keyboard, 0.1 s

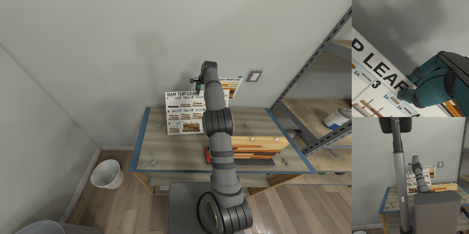R 143 448 630, 0 99 -12, -3 12 99, 0, tips 13 33 104, 19 46 107, 4 45 105. Base. Head 0 47. Camera 714, 0 73 68, 100 0 0

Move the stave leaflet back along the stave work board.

> f1 thumb 0 -1 0 index 0 2 0 middle 0 2 0
